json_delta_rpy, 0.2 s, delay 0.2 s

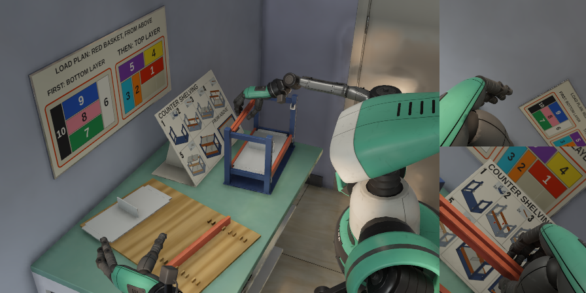R 400 -690 1008, 36 -9 -93, 92 -10 37, 25, tips 15 27 124, 21 66 125, 5 66 124, -12 63 121, -28 66 109. L 572 186 1191, 17 -98 5, -98 -17 6, 96, tips 15 12 123, 21 -106 124, 4 -106 125, -13 -107 122, -28 -104 102. Base. Camera 314 899 1886, 9 -84 -54, -99 -10 -2

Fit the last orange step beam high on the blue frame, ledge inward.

{"right": {"position": {"x": -2.2, "y": 0.7, "z": 5.9}, "grip": 0.31}}
